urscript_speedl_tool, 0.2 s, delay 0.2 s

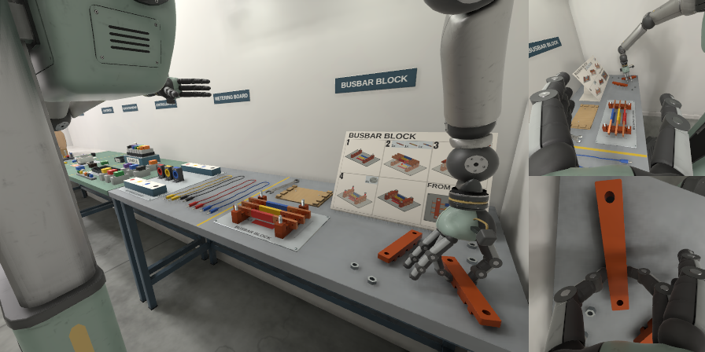R 378 366 407, -4 99 -16, -96 0 29, 20, tips 0 -19 143, 23 89 139, 0 19 145, -23 90 139. L -246 -61 866, 86 15 -48, -50 14 -85, 126, tips 0 76 145, 23 -74 147, 0 -74 147, -23 -74 147. Base. Camera 387, -2 29 96, 100 7 0

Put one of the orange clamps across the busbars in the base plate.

speedl(in_tool([0.007, 0.010, -0.062, 0.00, 0.00, 0.00]), a=5) # right
rq_move(244) # right
set_thumb([0.000, 0.000, 0.000]) # right
set_index([0.000, 0.005, 0.001]) # right
set_middle([0.000, 0.000, 0.000]) # right
set_ring([0.000, -0.009, 0.002]) # right
speedl(in_tool([0.000, 0.000, 0.000, 0.00, 0.00, 0.00]), a=5) # left
rq_move(0) # left
set_thumb([0.000, 0.000, 0.000]) # left
set_index([0.000, 0.000, 0.000]) # left
set_middle([0.000, 0.000, 0.000]) # left
set_ring([0.000, 0.000, 0.000]) # left
set_base([0.000, 0.000, 0.00])
